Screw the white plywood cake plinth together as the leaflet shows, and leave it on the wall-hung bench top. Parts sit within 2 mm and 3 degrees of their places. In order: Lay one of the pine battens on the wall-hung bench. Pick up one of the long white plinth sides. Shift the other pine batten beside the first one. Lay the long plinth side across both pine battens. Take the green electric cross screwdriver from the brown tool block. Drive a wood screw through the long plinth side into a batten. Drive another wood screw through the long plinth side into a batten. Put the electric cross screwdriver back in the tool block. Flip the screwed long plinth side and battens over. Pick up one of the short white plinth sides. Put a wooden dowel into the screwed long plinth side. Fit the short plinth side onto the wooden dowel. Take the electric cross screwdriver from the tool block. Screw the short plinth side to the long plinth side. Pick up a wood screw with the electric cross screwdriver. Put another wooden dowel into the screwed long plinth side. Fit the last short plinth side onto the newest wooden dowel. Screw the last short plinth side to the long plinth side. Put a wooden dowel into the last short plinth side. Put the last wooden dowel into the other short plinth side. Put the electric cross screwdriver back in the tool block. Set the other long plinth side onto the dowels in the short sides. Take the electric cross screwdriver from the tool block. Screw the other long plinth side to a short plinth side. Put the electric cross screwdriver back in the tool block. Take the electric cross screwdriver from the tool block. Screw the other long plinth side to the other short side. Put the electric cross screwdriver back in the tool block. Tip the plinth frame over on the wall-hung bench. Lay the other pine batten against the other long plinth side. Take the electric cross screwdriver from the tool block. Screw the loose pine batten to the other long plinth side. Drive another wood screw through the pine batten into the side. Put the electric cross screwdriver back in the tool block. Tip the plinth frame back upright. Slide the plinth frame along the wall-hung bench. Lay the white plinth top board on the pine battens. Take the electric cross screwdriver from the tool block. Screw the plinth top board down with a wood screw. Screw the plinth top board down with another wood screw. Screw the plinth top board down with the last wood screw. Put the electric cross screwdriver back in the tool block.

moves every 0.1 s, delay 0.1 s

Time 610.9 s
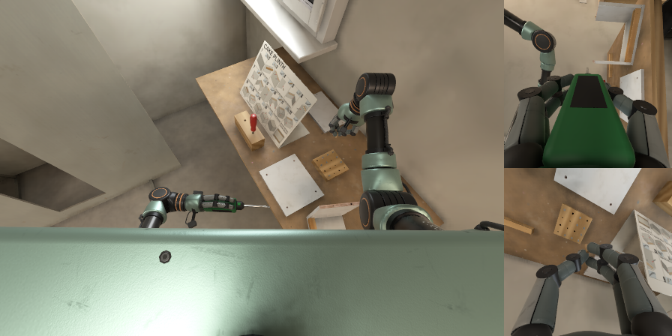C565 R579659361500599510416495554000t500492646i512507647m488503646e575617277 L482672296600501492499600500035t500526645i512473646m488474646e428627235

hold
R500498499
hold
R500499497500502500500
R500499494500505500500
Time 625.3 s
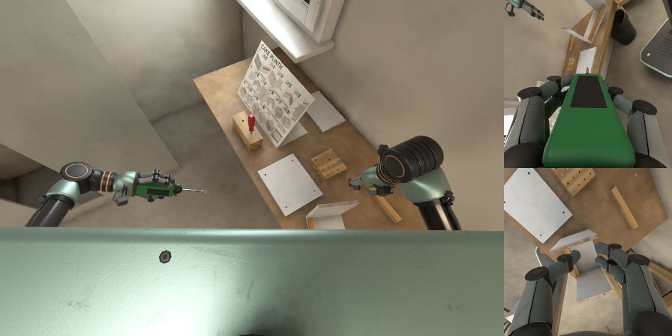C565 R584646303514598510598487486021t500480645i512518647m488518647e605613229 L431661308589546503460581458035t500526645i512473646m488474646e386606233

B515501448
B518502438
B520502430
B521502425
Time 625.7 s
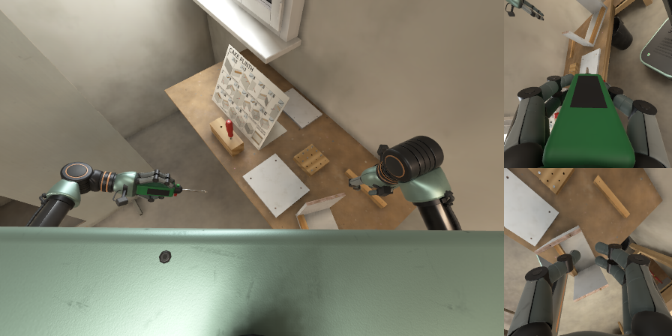C565 R584646303514598510598487486021t500480645i512518647m488518647e605613230 L432662308589546503460581458035t500526645i512473646m488474646e386606228

R501500499 B521502425
B520502426
B519502430
B518502438
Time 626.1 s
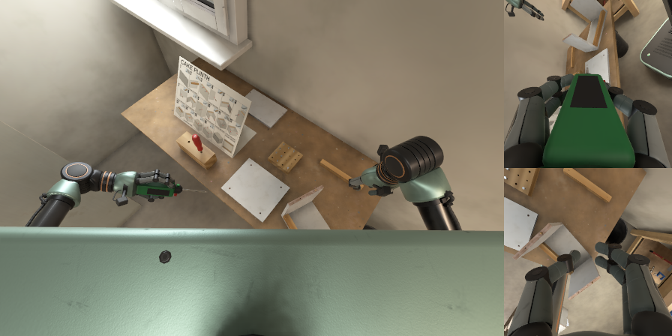C565 R584646303514598510598487486021t500480645i512518647m488518647e606613229 L432662308589546503460581458035t500526645i512473646m488474646e386606228

B515502447
B511501461
B507501473
B504500487
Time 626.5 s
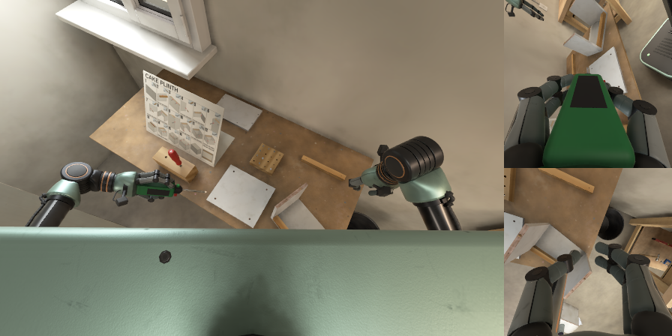C565 R584646303514599510598487486021t500480645i512518647m488518647e605612227 L432662307589546503459581457035t500526645i512473646m488474646e386606230

hold
L500498498500499500500
hold
hold
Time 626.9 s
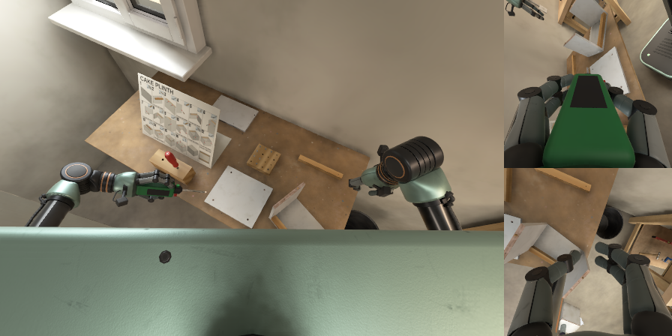C565 R583646303514598510598487486021t500480645i512518647m488518647e605612228 L431661308589546503460581457035t500526645i512473646m488474646e385606232

hold
hold
hold
hold
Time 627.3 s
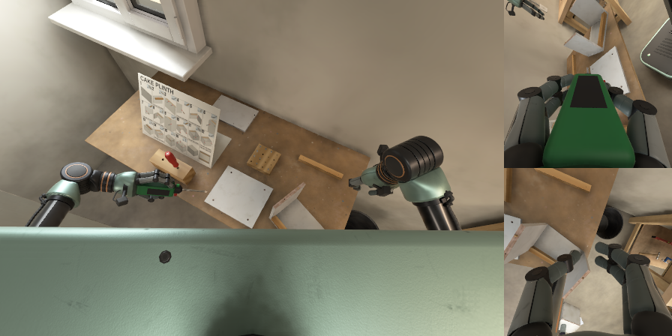C565 R584646303514598510598487486021t500480645i512518647m488518647e605613227 L432662308589546503460581457035t500526645i512473646m488474646e386606232

L497498504500499503500
L493498512499498506500
L491498521498497509500
L490499527498497512500
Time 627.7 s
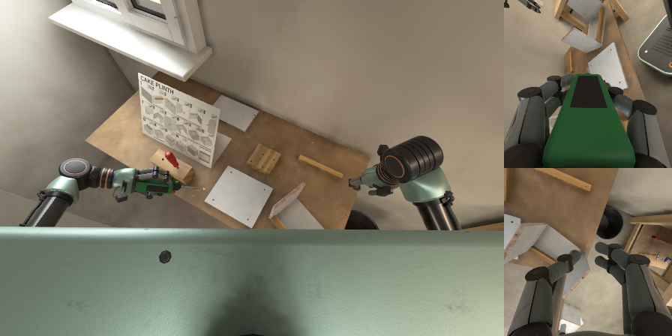C565 R584646303514598510598487486021t500480645i512518647m488518647e605613228 L430662312586551504456578455035t500526645i512473646m488474646e385605234

L491499532498495514500
L493499536497494515500
L496499538497493516500
L498498538497493516500
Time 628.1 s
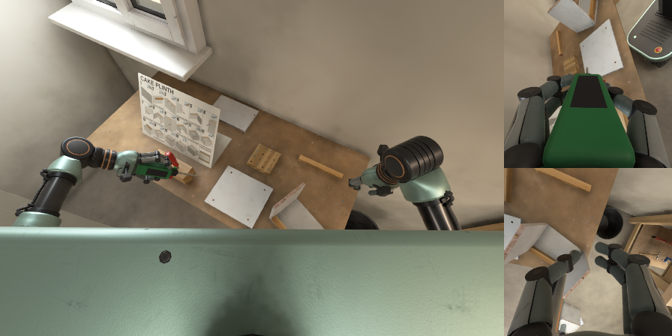C565 R584646303514598510598487486021t500480645i512518647m488518647e605613227 L426662326574567508445566449035t500526645i512473646m488474646e388608242

L498496539497492516500
L497495538497491515500
L495493537497490515500
L493492535497490514500
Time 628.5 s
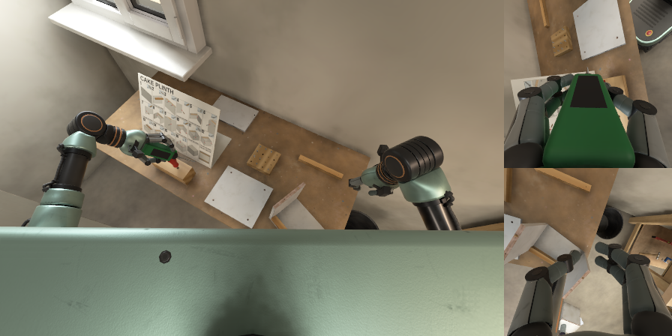C565 R583646303514598510598487486021t500480645i512518647m488518647e605613227 L424662343556582512439550439035t500526645i512473646m488474646e396613255

L490491532496490514500
L487491529496490514500
L483492526496489514500
L480494521495489514500
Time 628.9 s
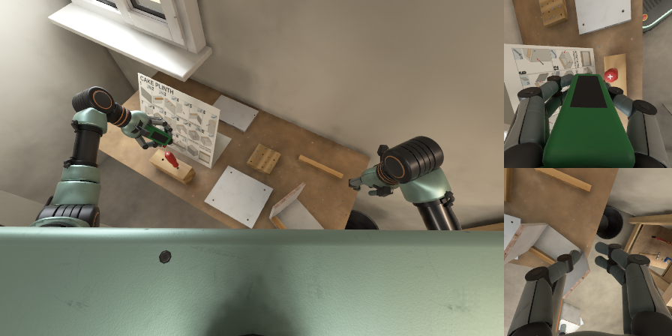C565 R583646303514598510598487486021t500480645i512518647m488518647e605612227 L418659357536592514441534427035t500526645i512473646m488474646e404613268

L479498514495491513500
L478503509495492512500
L479508502494493511500
L481510497494495510500
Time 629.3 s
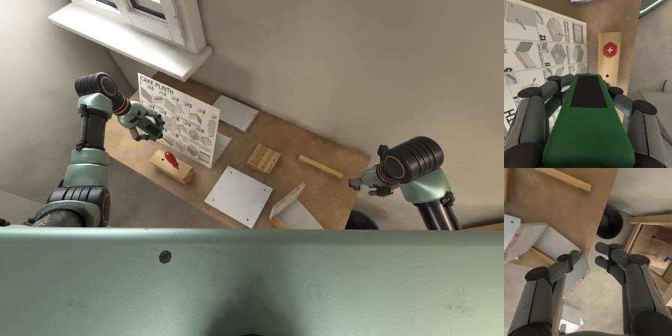C565 R583646303514598510598487486021t500480645i512518647m488518647e605612227 L409660363518598510447518417035t500526645i512473646m488474646e408611278

L484513493495497509500
L487514492495498508500
L490513491496498506500
L493510492497499505500
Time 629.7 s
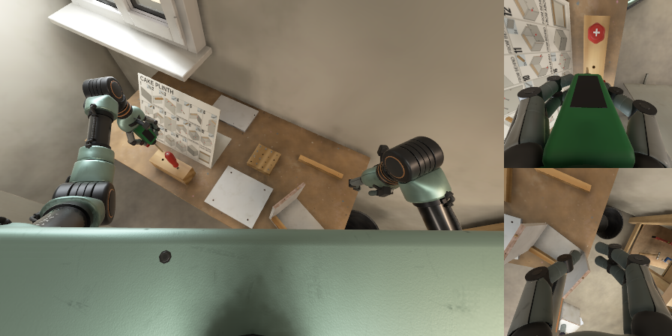C565 R583646303514598510598487486021t500480645i512518647m488518647e605612227 L402667361505600502449504414035t500526645i512473646m488474646e411611280

L495508492497500504500
L497504495
L499501497
hold
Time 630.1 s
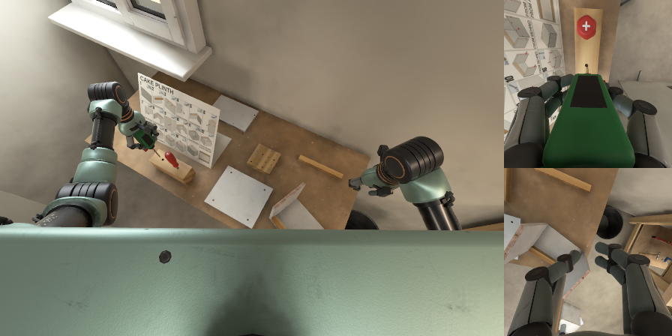C565 R583646303514598510598487486021t500480645i512518647m488518647e605612227 L400670358501600499449499414035t500526645i512473646m488474646e412611280

hold
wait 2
L500499499
L500501499
L500502500
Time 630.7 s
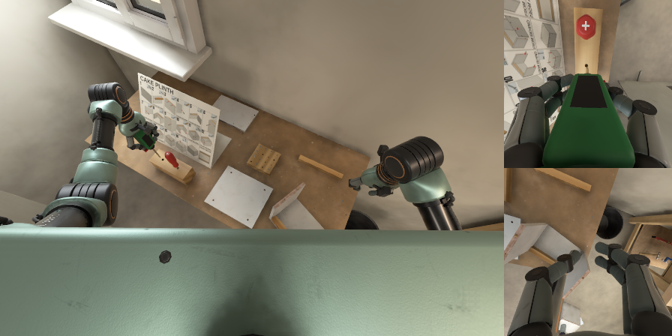C565 R583646303514598510598487486021t500480645i512518647m488518647e605612227 L400671358501600499449500414035t500526645i512473646m488474646e412611280

L501503500
L501503500
L501504499
L500503500
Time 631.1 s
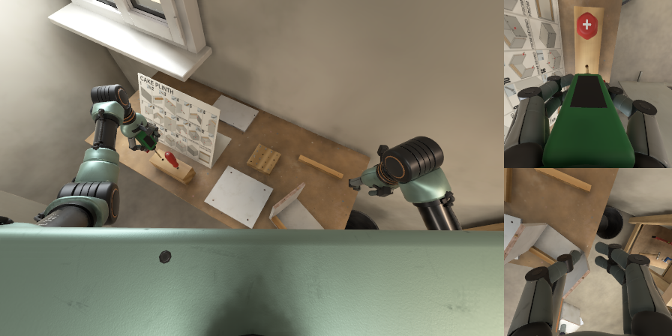C565 R583646303514598510598487486021t500480645i512518647m488518647e605612227 L400673359501600499449500414035t500526645i512473646m488474646e412611281

L500503499
L500503499
L500504499
L500504499
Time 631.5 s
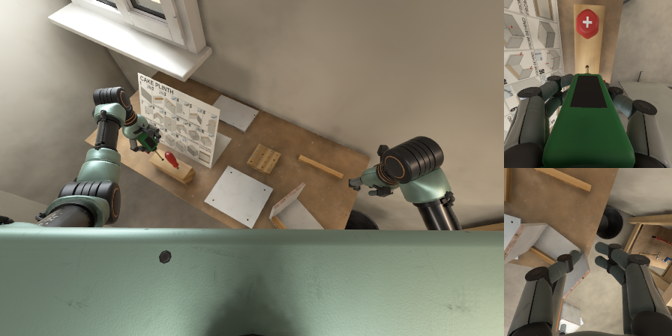C565 R583646303514598510598487486021t500480645i512518647m488518647e605612227 L400676359501600499449499414035t500526645i512473646m488474646e413611281

L501503499
L501504499
L501504499
hold
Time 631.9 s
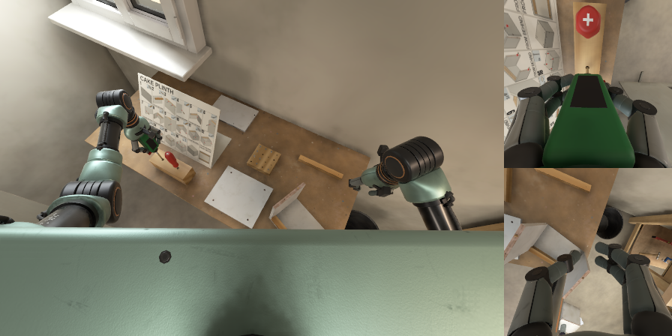C565 R583646303514598510598487486021t500480645i512518647m488518647e605612227 L400678359501600499449500414035t500526644i512473646m488474646e414611281

L500499499
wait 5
L500497499
hold
hold
hold
L500501498
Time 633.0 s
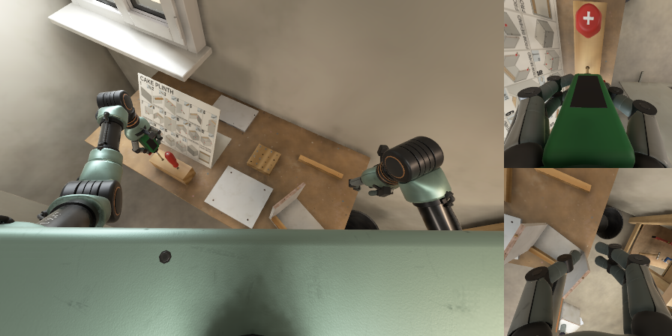C565 R583646303514598510598487486021t500480645i512518647m488518647e605612227 L400679359501600499449500414035t500526645i512473646m488474646e414611282

L500506498
L501511499
L501517498
L500525498i500533487m500534486
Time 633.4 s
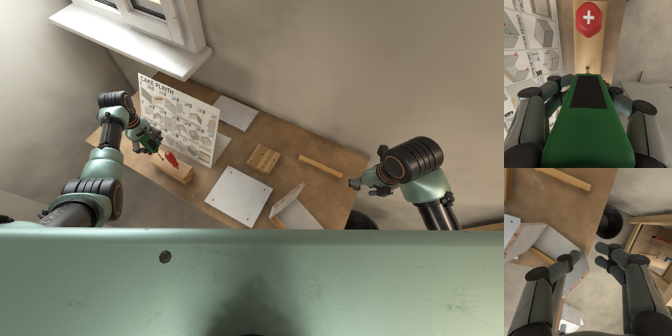C565 R583646303514598510598488486021t500480645i512518647m488518647e605613228 L399680360501600499449500414035t500526644i512473646m488474646e413611284

L499522501
L500514500
L500509498
L500505498
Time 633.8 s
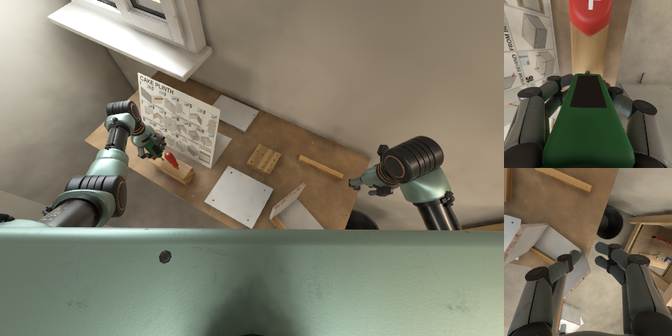C565 R584646303514598510598487486021t500480645i512518647m488518647e606612227 L400691359502600498449499414035t500526644i512473646m488474646e416610284

L500503498
hold
hold
hold
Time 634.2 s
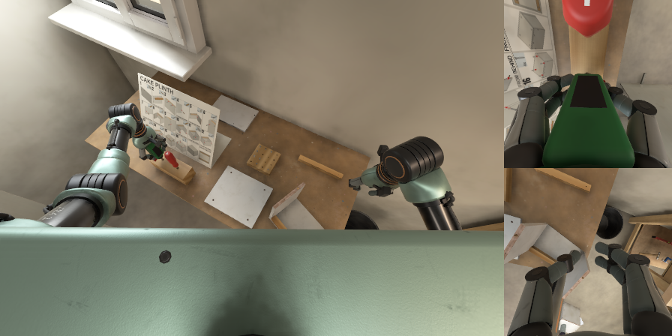C565 R583646303514598510598487486021t500480645i512518647m488518647e605612227 L400692359501600499449500414035t500526644i512473646m488474646e416610285

hold
L500499499t500466484i500526491m500527490
Lt500488496i500509498m500510498
L501498499t500501500i500499500m500499500
Lt500502500i500498500m500498500
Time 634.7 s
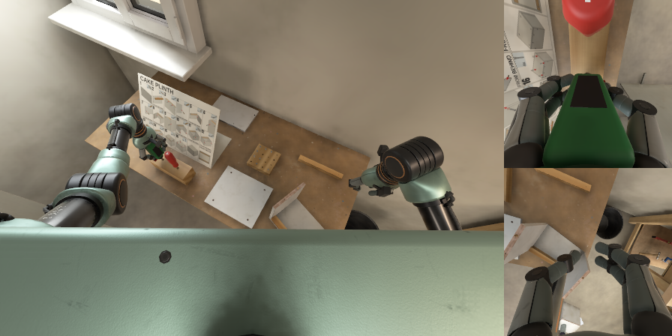C565 R583646303514598510598487486021t500480645i512518647m488518647e605612227 L400692359501600499449500414036t500526645i512473646m488473646e416610286

Lt500502500i500497500m500497500
Lt500503500i500496500m500496500
Lt500510500i500491500m500491500
Lt500510500
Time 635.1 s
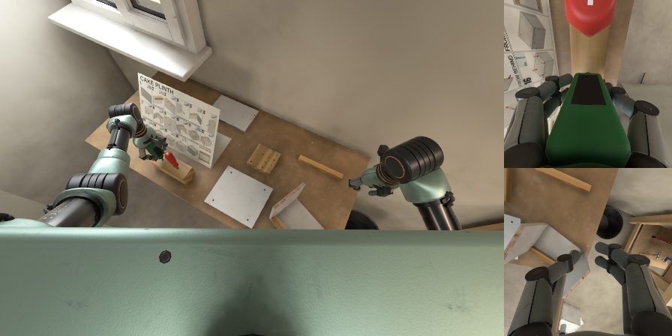C565 R583646303514598510598487486021t500480645i512518647m488518647e605612227 L400692359501600499449500414044t500530645i512469646m488469647e417610286

hold
hold
hold
hold
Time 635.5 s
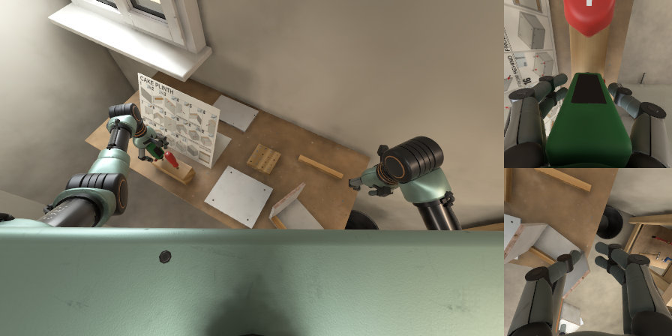C565 R583646303514598510598487486021t500480645i512518647m488518647e605612227 L400692359501600499449500414060t500539645i512462646m488463646e417610286

L500490499
L500481499
L500470499
L500463498
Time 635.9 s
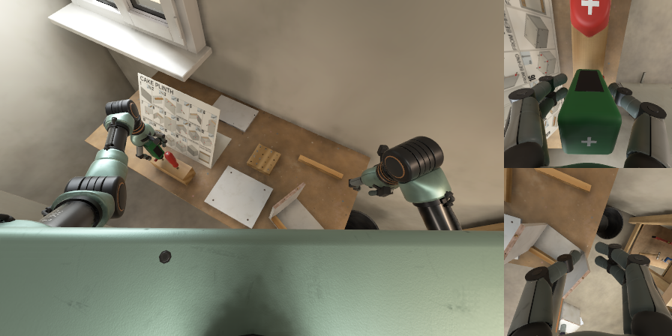C565 R583646303514598510598487486021t500480645i512518647m488518647e605612227 L400687359501600499449500414060t500539645i512462646m488462646e416610284

L500453498
L500450497
L503448494501500500500
L506449490503500500500
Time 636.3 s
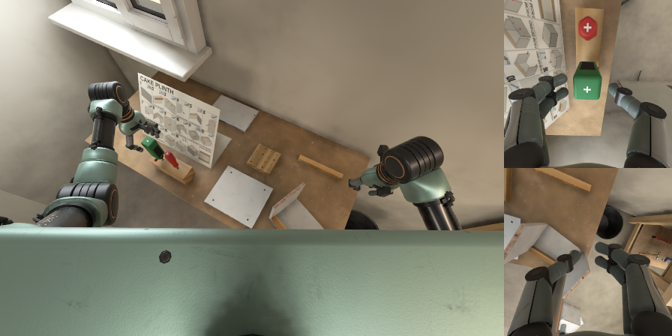C565 R583646303514598510598487486021t500480645i512518647m488518647e605612227 L400667359501600500449500414060t500539645i512462646m488462646e412611280

L509451483505500499500
L512451479507500499500
L513453476508500499500
L514454475508500499500
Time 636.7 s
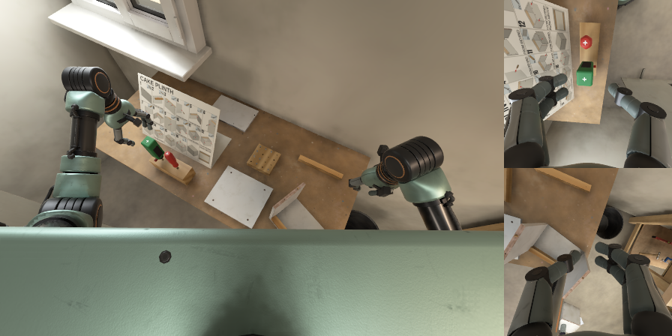C565 R583646303514598510598487486021t500480645i512518647m488518647e605612227 L404647352501600509449508414060t500539645i512462646m488462646e405612272

L513458477507500499500
L512462480506500499500
L510469483505500499500
L508475486504500499500
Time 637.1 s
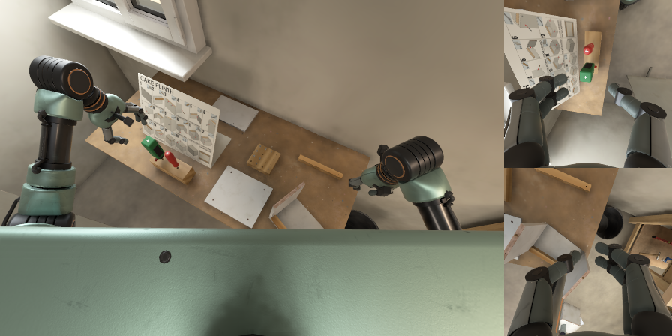C565 R583646303514598510598487486021t500480645i512518647m488518647e605613228 L410629344501598519449517416060t500539645i512462646m488462646e395610264

L506481490503500499500
L504488493502500500500
L502494496501500500500
hold
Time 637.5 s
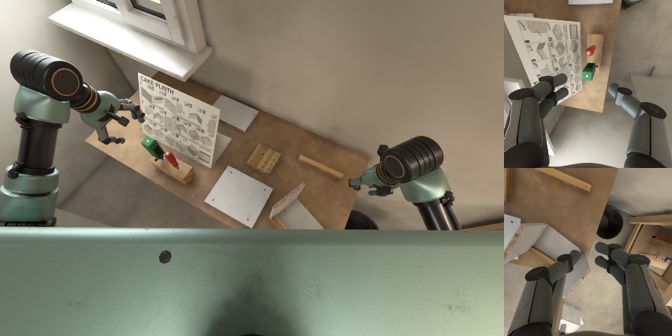C565 R584646303514598510598487486021t500480645i512518647m488518647e605613228 L412623340502597524449521416060t500539645i512462646m488462646e389606261

hold
L500499499
hold
B500502495
B501504487
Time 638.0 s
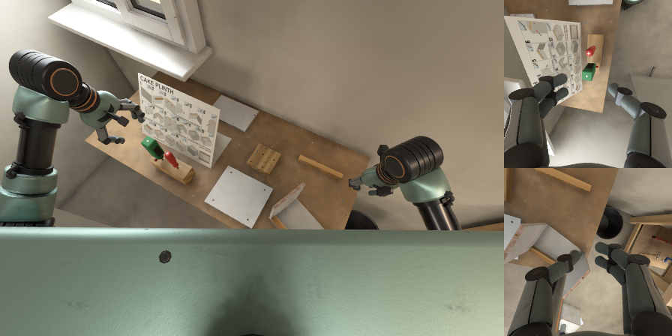C565 R583646303514598510598487486021t500480645i512518647m488518647e605613227 L412623340502597523449521416060t500539645i512462646m488462646e388605261

B502508477
B503511469
B504514460
B505516451
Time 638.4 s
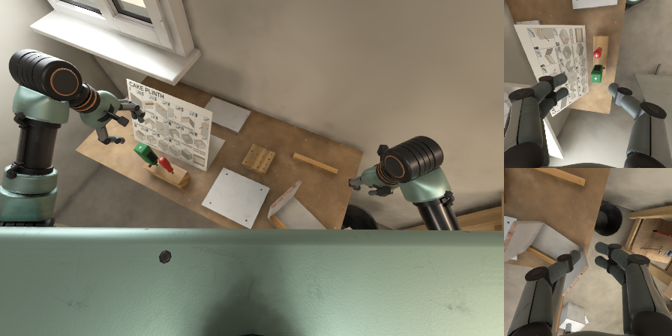C565 R583646303514599510598488486021t500480645i512518647m488518647e605613229 L412623340502597523449521416060t500539645i512462646m488462646e388605259

B506519444
B507521438
B508524431
B508525425
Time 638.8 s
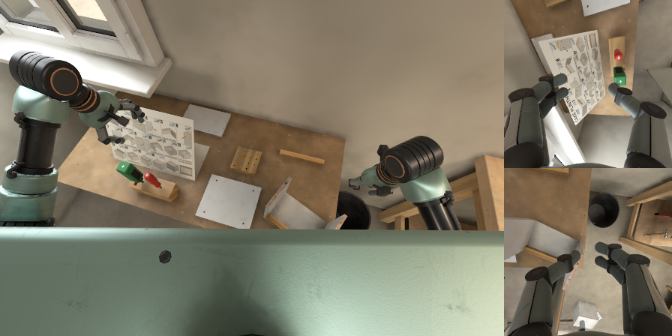C565 R583646303514598510598488486021t500480645i512518647m488518647e606613230 L412623340502597523449521416060t500539645i512462646m488462646e389606258

B508526421
B509526420
B510528417
B510529415
